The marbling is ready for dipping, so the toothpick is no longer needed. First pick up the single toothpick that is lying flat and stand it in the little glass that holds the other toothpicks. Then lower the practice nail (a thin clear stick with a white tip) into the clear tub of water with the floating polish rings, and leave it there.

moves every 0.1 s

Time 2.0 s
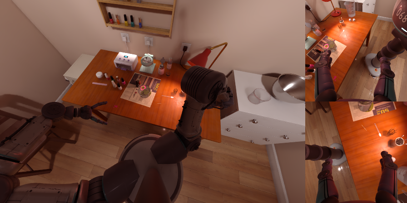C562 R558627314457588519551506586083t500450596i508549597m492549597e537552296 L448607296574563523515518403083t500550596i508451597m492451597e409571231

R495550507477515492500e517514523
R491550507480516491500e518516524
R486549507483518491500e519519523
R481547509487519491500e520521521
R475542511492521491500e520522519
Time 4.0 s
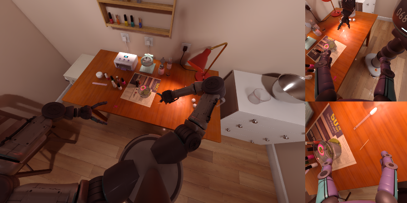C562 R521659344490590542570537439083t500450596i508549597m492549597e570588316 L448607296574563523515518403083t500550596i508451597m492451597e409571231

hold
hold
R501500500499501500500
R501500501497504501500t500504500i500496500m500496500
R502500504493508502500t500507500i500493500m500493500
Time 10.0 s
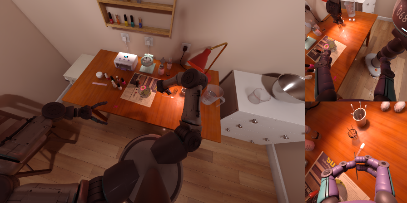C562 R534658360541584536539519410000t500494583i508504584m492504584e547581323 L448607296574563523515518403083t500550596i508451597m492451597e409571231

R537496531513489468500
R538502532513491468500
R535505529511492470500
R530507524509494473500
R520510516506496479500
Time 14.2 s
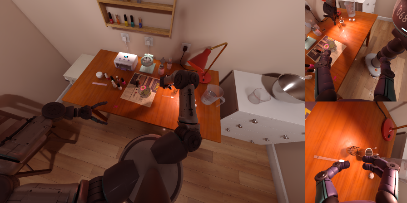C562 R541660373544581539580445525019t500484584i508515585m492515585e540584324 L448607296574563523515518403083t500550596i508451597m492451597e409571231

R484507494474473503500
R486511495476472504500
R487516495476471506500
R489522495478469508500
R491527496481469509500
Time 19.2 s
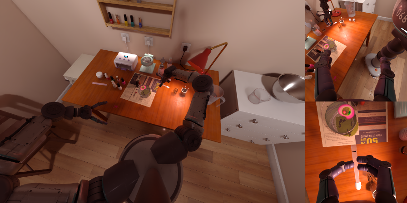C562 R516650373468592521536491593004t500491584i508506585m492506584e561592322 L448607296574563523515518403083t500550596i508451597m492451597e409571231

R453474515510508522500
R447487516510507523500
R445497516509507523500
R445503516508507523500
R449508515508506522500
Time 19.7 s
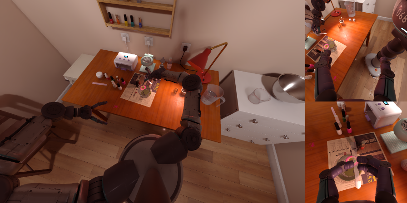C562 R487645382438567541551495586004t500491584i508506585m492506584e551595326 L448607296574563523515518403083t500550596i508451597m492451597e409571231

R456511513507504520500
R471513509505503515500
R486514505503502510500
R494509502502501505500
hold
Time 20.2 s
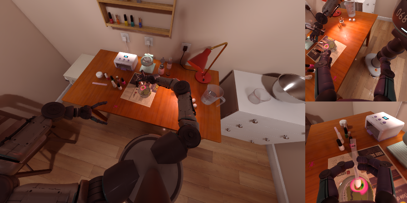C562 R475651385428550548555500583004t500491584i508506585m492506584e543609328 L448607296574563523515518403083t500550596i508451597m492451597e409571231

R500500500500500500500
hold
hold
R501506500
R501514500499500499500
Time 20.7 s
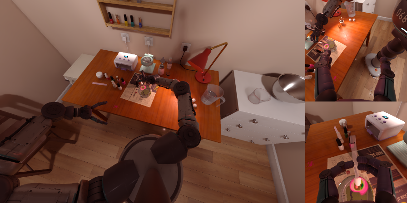C562 R475652385428550548555500583004t500491584i508506585m492506584e543610328 L448607296574563523515518403083t500550596i508451597m492451597e409571231

R501522500498500498500
R501528499499500498500
R504531496499500497500
R507530492498500497500
R510526487498500497500
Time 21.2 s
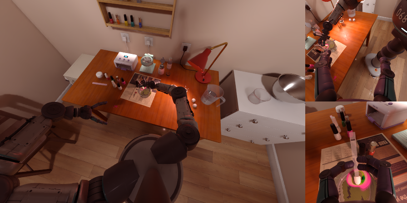C562 R478668383431555546555500583004t500491584i508506585m492506584e541620326 L448607296574563523515518403083t500550596i508451597m492451597e409571231

R512520483498500497500
R511514484
R509509487499500499500
R507507490499500499500
R505504493499500499500
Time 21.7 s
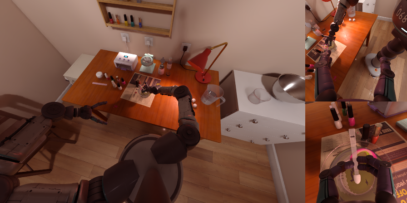C562 R483675376432558545556500583004t500491584i508506585m492506584e546618326 L448607296574563523515518403083t500550596i508451597m492451597e409571231

R502502496
Ri500494496m500496499
hold
hold
R500499500t500503498i500497498m500498499
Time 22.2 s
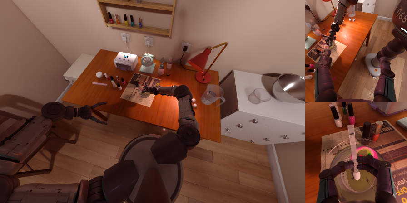C562 R483675375433559545556500583004t500491584i508506585m492506585e546617326 L448607296574563523515518403083t500550596i508451597m492451597e409571231

R500498500t500500499i500500501m500500499
R501497500t500499500i500501500m500501499
hold
R500498500t500498500i500502500m500502500
R500497500t500495500i500506500m500506500
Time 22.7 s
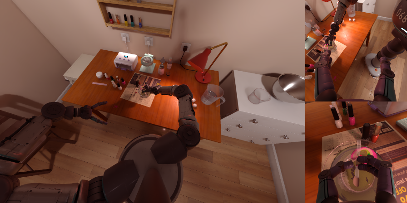C562 R483674375433559545556500583006t500490584i508507585m492507584e546616327 L448607296574563523515518403083t500550596i508451597m492451597e409571231

R501493499t500494500i500508500m500508500
R504488498
R510477496t500498500
R517467495500500499500
R525464495499500498500
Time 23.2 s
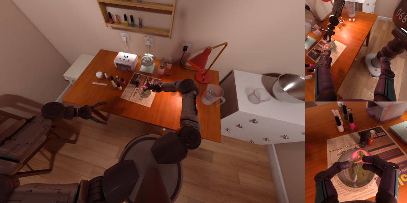C562 R489662374433559545555500583019t500485584i508515585m492515585e550604327 L448607296574563523515518403083t500550596i508451597m492451597e409571231

R531466495498500498500
R534470496
R534476496499500498500
R527483497499500498500e523491488
R518489498e515494491
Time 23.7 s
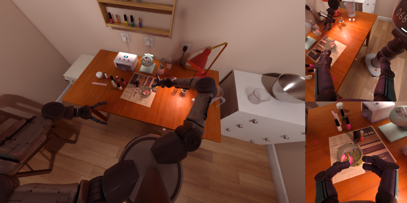C562 R505650372435562543556500583019t500485584i508515585m492515585e566594320 L448607296574563523515518403083t500550596i508451597m492451597e409571231

R509495499
hold
hold
hold
hold
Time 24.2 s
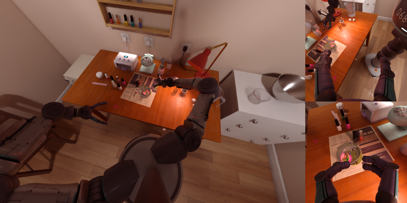C562 R506649372435563543556500583019t500485584i508515585m492515585e568593319 L448607296574563523515518403083t500550596i508451597m492451597e409571231

hold
hold
hold
hold
hold
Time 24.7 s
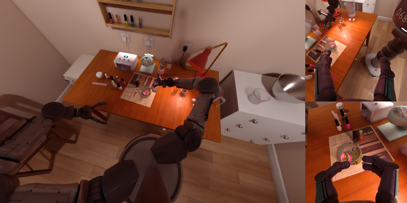C562 R506649372435563543556500583019t500485584i508515585m492515585e568593319 L448607296574563523515518403083t500550596i508451597m492451597e409571231

done
